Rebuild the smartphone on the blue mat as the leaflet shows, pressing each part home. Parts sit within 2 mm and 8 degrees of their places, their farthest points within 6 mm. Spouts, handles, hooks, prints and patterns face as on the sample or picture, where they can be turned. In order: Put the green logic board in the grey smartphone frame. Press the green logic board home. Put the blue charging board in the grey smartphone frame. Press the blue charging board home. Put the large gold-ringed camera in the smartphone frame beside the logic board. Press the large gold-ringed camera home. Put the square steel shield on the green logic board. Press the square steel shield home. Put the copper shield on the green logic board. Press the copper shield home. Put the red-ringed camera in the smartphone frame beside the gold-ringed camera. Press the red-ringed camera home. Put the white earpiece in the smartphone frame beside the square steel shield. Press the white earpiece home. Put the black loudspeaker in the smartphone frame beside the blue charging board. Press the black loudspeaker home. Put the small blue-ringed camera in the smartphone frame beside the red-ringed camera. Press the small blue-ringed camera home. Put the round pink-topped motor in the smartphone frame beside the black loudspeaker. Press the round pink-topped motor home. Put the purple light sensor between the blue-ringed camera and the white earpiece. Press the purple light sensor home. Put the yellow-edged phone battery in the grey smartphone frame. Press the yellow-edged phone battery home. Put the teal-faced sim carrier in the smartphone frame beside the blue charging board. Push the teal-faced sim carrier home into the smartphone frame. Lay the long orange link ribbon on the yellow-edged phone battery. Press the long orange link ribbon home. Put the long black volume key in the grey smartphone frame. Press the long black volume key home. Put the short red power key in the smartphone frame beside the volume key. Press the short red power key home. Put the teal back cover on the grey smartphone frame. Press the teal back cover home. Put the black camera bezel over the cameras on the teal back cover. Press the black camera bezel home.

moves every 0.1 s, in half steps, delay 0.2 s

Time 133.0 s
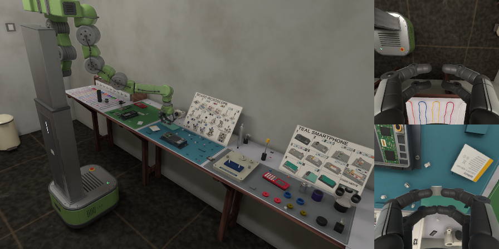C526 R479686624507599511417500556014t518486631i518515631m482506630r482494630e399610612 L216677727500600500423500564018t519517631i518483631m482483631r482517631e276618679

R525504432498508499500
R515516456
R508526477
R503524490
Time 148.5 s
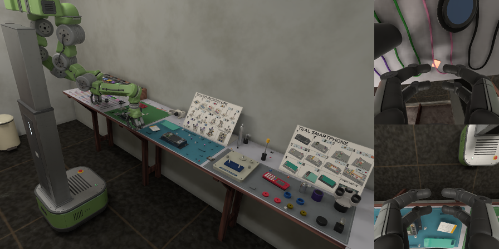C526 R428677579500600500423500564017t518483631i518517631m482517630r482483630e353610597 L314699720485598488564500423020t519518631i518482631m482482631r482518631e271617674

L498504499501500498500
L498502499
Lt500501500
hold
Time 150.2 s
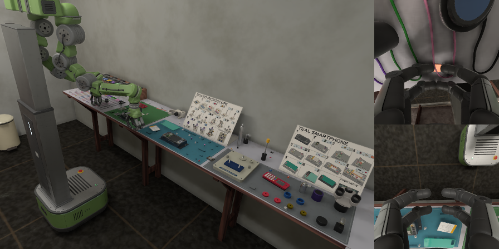C526 R428677579500600500423500564017t518483631i518517631m482517630r482483630e353610597 L313702720486598488564500423009t519513630i518489630m482493631r482507631e271618674

Li500508497m500504498r500496498
L497502501i500509495m500505497r500495497
Lt500494497i500510495m500506497r500494497
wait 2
L497498501i500509495m500505497r500495497
L498494499t500495498i500508496r500496498
L500486500m500504498
L501480498i500507496
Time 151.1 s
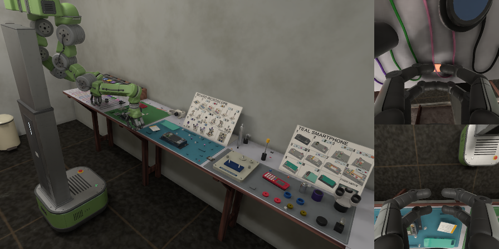C526 R428677579500600500423500564017t518483631i518517631m482517630r482483630e353610597 L313702720486598488564500423008t519513631i518488631m482494629r482506629e271618674

L505476496500498500500
L510472494500494500500i500507497r500497498
L514470494500480500500
L516470495500462500500
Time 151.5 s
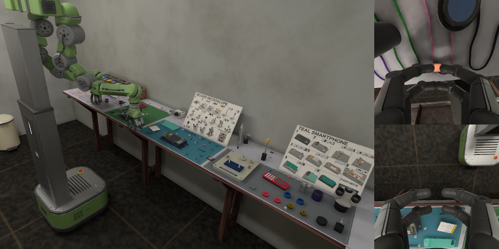C526 R428677580500600500423500564017t518483631i518517631m482517630r482483630e353610597 L314698719486598488564500423008t519513631i518488631m482494629r482506629e271617673

L520470492500444500500
L523470492500432500500t500496497m500503498
L523470492500426500500
L521472491500424500500
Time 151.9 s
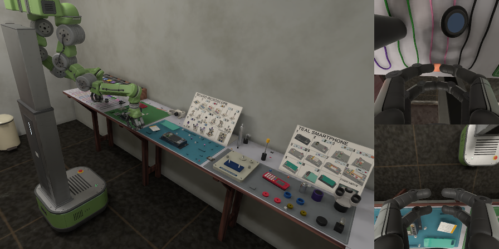C526 R428677579500600500423500564017t518483631i518517631m482517630r482483630e353610597 L318692718489598485581500441008t519512631i518488631m482494629r482506629e271616673

L522474489498426499500
L523476487498432499500
L524478490500440500500
L524478490500452500500
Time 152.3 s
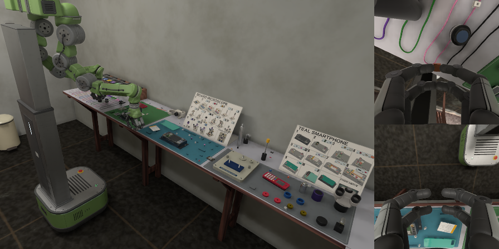C526 R428677579500600500423500564017t518483631i518517631m482517630r482483630e353610597 L323686716498598482599500490008t519512631i518488631m482494629r482506629e270617673

L525478491500468500500
L524478490498484499500
L515486492
hold
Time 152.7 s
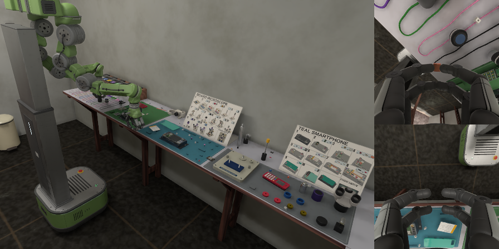C526 R428677579500600500423500564017t518483631i518517631m482517630r482483630e353610597 L329682714504598482597500524008t519512631i518488631m482494629r482506629e270617672

L498500499500500500500
hold
hold
hold
B500498500
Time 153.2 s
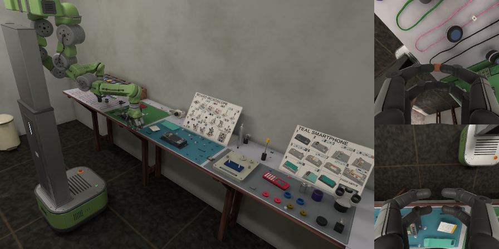C526 R428677579500600500423500564017t518483631i518517631m482517630r482483630e353610597 L331680713505598482596500527008t519512631i518488631m482494629r482506629e271617673

B500493500
B500487500
B500482500
B500477500
B500472500
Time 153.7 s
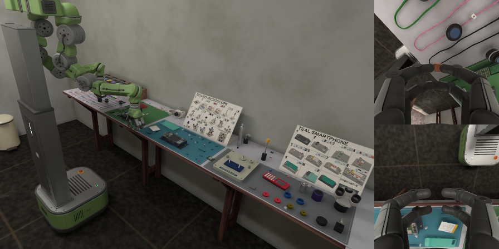C526 R429676578500600500423500564017t518483631i518517631m482517630r482483630e354610595 L332680712505598482596500527008t519512631i518488631m482494629r482506629e273617671

B500468500
B500464500
B500460500
B500455501
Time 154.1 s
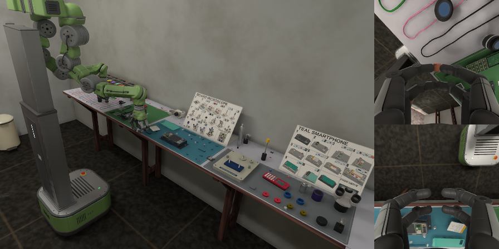C526 R438677571500600500423500564017t518483631i518517631m482517630r482483630e363610588 L341680705505598482596500527008t519512631i518488631m482494629r482506629e281617664

R499500497 B500451501
B500448500
B500445500
B501442500
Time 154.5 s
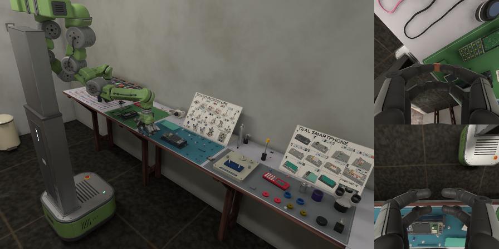C526 R451676560500600500423500564017t518483631i518517631m482517630r482483630e376610577 L354680694505598482596500527008t519512631i518488631m482494629r482506629e295617652

B501439500
B500437500
B500435500
B500434500
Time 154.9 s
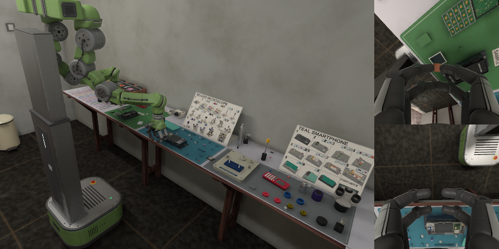C526 R470677545500600500423500564017t518483631i518517631m482517630r482483630e395610562 L372680679505598482596500527008t519512631i518488631m482494629r482506629e313617637

B501432500
B500432501
B501431501
B500432500
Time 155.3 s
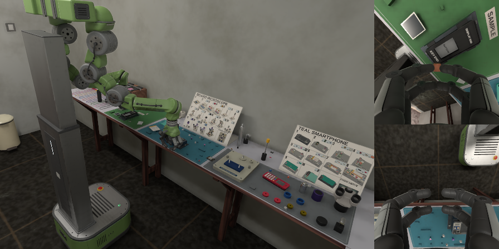C526 R490677527500600500423500564017t518483631i518517631m482517630r482483630e415610544 L393680661505598482596500527008t519512631i518488631m482494629r482506629e334617620

B500432500
B500433500
B501433500
B501435500
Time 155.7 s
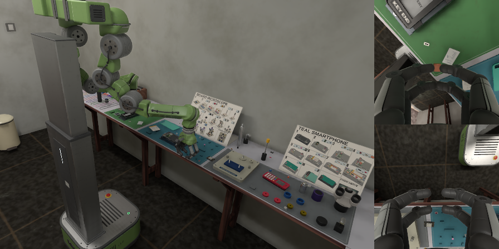C526 R512677509500600500423500564017t518483631i518517631m482517630r482483630e437610526 L415680643505598482596500527008t519512631i518488631m482494629r482506629e355617602

B500437501
B500440501
B500442500
B500445500
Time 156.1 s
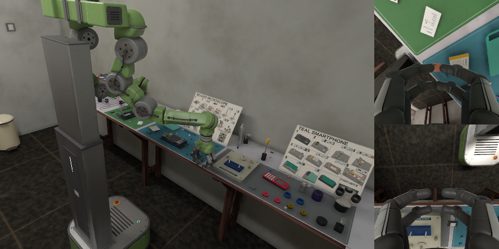C526 R533677492500600500423500564017t518483631i518517631m482517630r482483630e458610510 L436680626505598482596500527008t519512631i518488631m482494629r482506629e376617585

B500449500
B500453500
B501456500
B501460500
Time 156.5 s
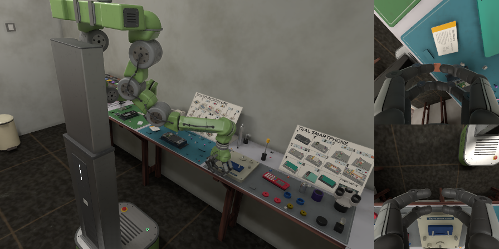C526 R550677478500600500423500564017t518483631i518517631m482517630r482483630e475610495 L453680611505598482596500527008t519512631i518488631m482494629r482506629e393617570

B500464500
B500469500
B500473500
B500478500
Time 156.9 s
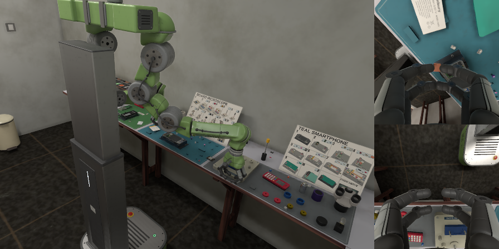C526 R564677467500600500423500564017t518483631i518517631m482517630r482483630e488610484 L466680601505598482596500527008t519512631i518488631m482494629r482506629e406617560

B500483500
Lt500497498i500507495 B500489500
B500494500
hold
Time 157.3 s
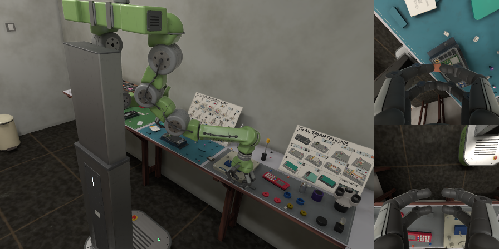C526 R571677461500600500423500564017t518483631i518517631m482517630r482483630e495610478 L473680595505598482596500527008t519512631i518488631m482494629r482506629e414617554

hold
hold
hold
hold
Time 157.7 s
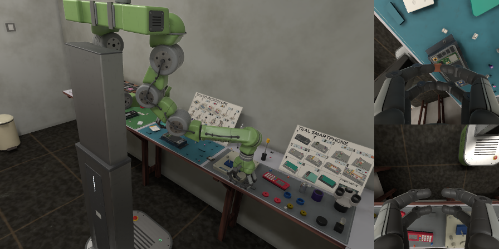C526 R572677460500600500423500564017t518483631i518517631m482517630r482483630e497610477 L474680594505598482596500527008t519513631i518489630m482494629r482506629e415617553

L508502493500498500500
L517508489500494500500
L519512490500480500500
L516512491501466498500
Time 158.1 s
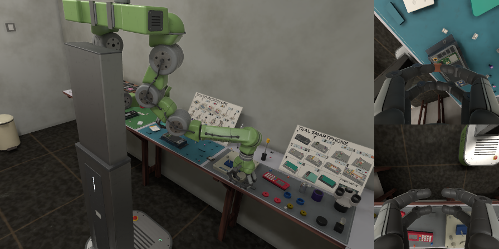C526 R572677460500600500423500564017t518483631i518517631m482517630r482483630e497610477 L475681593505598482596500528008t519513631i518489630m482494629r482506629e415617553

L513516489501450498500
L513518489501442498500
L512520490500442500500t500495497i500506497
L510518494500450500500
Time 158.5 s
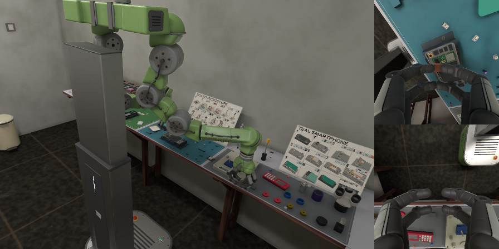C526 R572677460500600500423500564017t518483631i518517631m482517630r482483630e497610477 L479683591509598484588500548008t519513631i518489630m482494629r482506629e415619552

L507520495500464500500
L505520496501478498500
L499518497501490498500
L498512499
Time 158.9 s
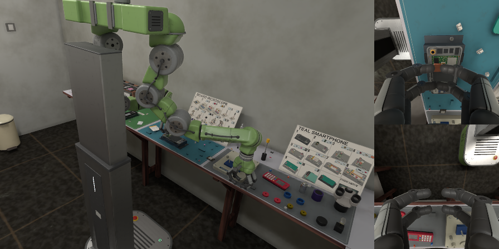C526 R572677460500600500423500564017t518483631i518517631m482517630r482483630e497610477 L482688590513598488566500575008t519513631i518489630m482494629r482506629e413621550

L497508501
L497506501500500500500
hold
hold
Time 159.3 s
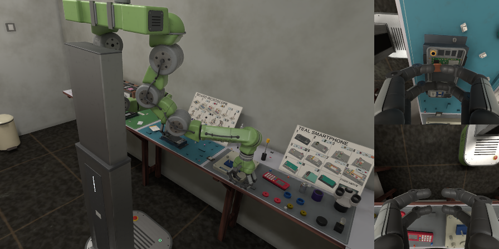C526 R572677460500600500423500564017t518483631i518517631m482517630r482483630e497610477 L482691590515598489562500578008t519513631i518489630m482494629r482506629e413622550

hold
hold
Li500506498
hold
hold
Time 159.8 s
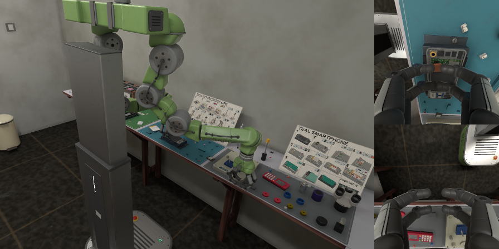C526 R572677460500600500423500564017t518483631i518517631m482517630r482483630e497610477 L482691590514598489562500578008t519513631i518489630m482494629r482506629e413622550

L495500497504506502500
L495502497507512504500
L495502497505510503500
L496502498
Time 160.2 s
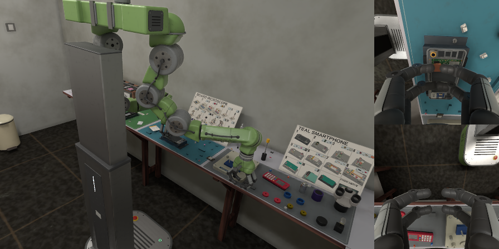C526 R572677460500600500423500564017t518483631i518517631m482517630r482483630e497610477 L482692590513599490564499577008t519513631i518489631m482494629r482506629e413622550

L498508499
L498512499
L498508499
hold
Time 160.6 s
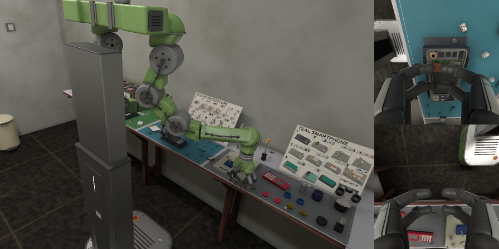C526 R572677460500600500423500564017t518483631i518517631m482517630r482483630e497610477 L482693590512599491567499574008t519513631i518489631m482494629r482506629e413622549

L497502501
hold
hold
hold
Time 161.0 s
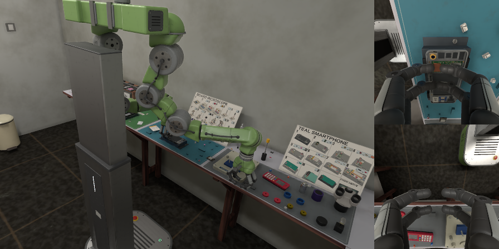C526 R572677460500600500423500564017t518483631i518517631m482517630r482483630e497610477 L482693590512599491567499575008t519513631i518488631m482494629r482506629e413622549

hold
Lt500498499i500503498m500502499r500498499
Lt500501500i500501500m500501500r500499500
Li500499500m500499500r500501500
L498500499t500502500i500498500m500498500r500502500
L498498499t500503500i500497500m500497499r500503499
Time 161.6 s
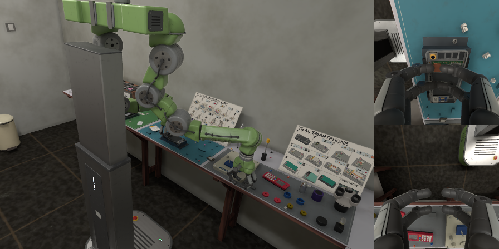C526 R572677460500600500423500564017t518483631i518517631m482517630r482483630e497610477 L482694590512599491567499575008t519513631i518488631m482493630r482507630e413622549

L498496499t500503500i500496501m500497500r500503500
Lt500501500i500496501
Li500498500m500496501r500505501
Lm500496500
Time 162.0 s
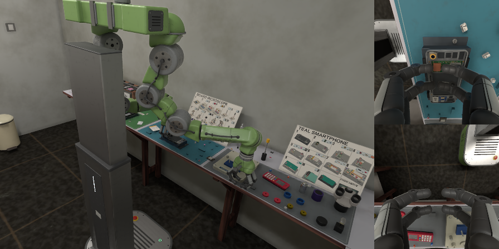C526 R572677460500600500423500564017t518483631i518517631m482517630r482483630e497610477 L482693590512599491567499575014t519516631i518486631m482490629r482509629e413622549

Lm500497500r500503500
L498498499502500501500t500495500i500503500m500503501r500497501
L501498498507496508500t500494500i500505500
L503498495510494515500t500494500i500505500r500496501
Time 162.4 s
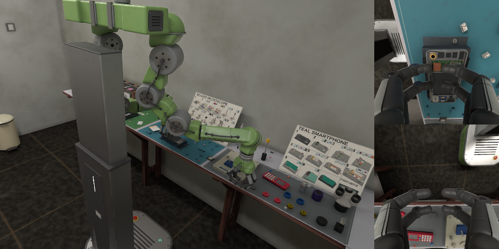C526 R572677460500600500423500564017t518483631i518517631m482517630r482483630e497610477 L482693590512599491567499575015t519516631i518484631m482487630r482513630e413622549

L503500495508496511500t500496500i500506500m500505500r500495500
L501500498504498505500t500496500i500506500m500505500r500495500
Lt500496500i500505500m500505500r500495500
Lt500496500i500505500
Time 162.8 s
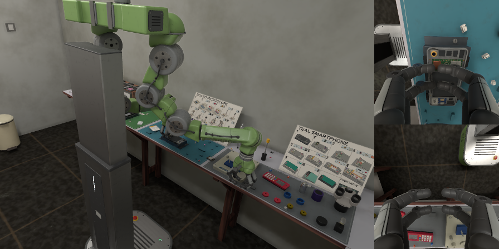C526 R572677460500600500423500564017t518483631i518517631m482517630r482483630e497610477 L482693589505600496565500576002t519509631i518490631m482492631r482508631e415622550

L498502499t500499498i500504497m500504497r500495497
L498506499t500498498i500505497m500505497r500495497
L496516498498500499500m500506497r500494497
L495524497t500495498i500508496m500509495r500491495
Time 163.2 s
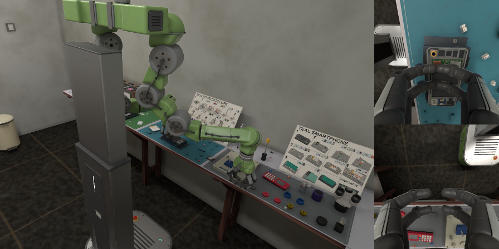C526 R572677460500600500423500564017t518483631i518517631m482517630r482483630e497610477 L482694589505600497564499577000t519506631i518494631m482494631r482506631e415622550

L495526497498500499500t500493497i500512494m500514492r500486492
Lt500492497i500513494m500514491r500486491
hold
Lt500493498
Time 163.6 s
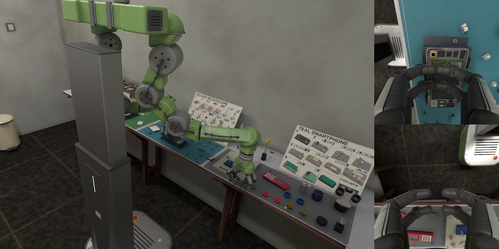C526 R572677460500600500423500564017t518483631i518517631m482517630r482483630e497610477 L483695589505600497564499577000t519505628i518494628m482495631r482506631e415622550

L495514497i500512496
L495488497t500497500i500507498m500508494r500492494
L496458495t500504502i500498501m500498498r500501498
L509444487496498498500t500509501i500491501m500491499r500508499
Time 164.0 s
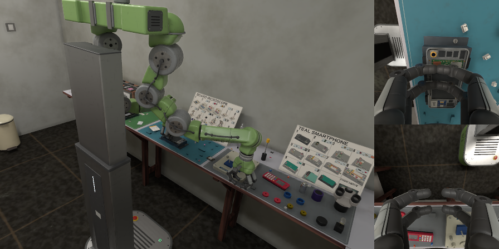C526 R572677460500600500423500564017t518483631i518517631m482517630r482483630e497610477 L482694589505600497564499577000t519505629i518495628m482495631r482506631e415622550

L524452472499496497500t500509501i500491501m500491500r500509500
L541476454498494499500
L553494438498492499500
L570504424498488499500
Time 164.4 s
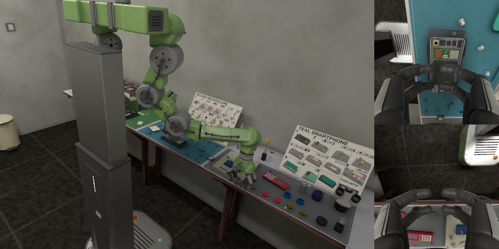C526 R572677460500600500423500564017t518483631i518517631m482517630r482483630e497610477 L486686585506600496563499578011t519514631i518487630m482487630r482512630e415621549

L582504414499484497500
L587502408499482497500
L586502405497480496500
L586502403497480496500
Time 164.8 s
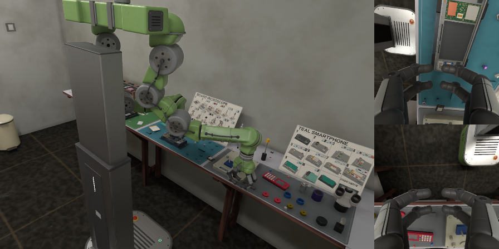C526 R572677460500600500423500564017t518483631i518517631m482517630r482483630e497610477 L501686569506600496555499583014t519515631i518485631m482485630r482515631e422620549

L585500405497482496500
L585500409499484497500
L582504414499484497500
L572510425499488497500
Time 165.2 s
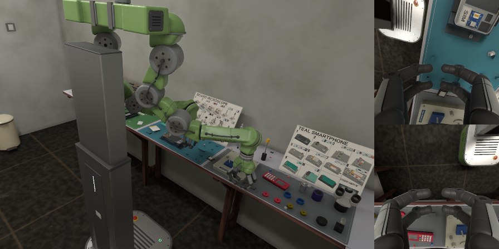C526 R572677460500600500423500564017t518483631i518517631m482517630r482483630e497610477 L519687550508600497544500590014t519515631i518485631m482485630r482515631e435618547

L556518437497492496500
L535526460
L518530478
L506524492
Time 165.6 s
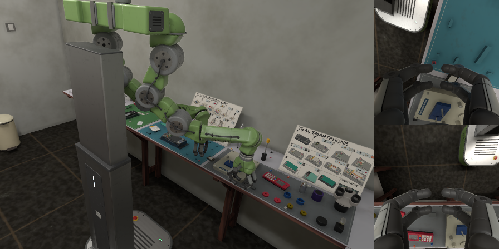C526 R572677460500600500423500564017t518483631i518517631m482517630r482483630e497610477 L533690535509600497537500593014t519515631i518485631m482485630r482515631e450613542

L501516498
L497508501
L497504501
L497502501
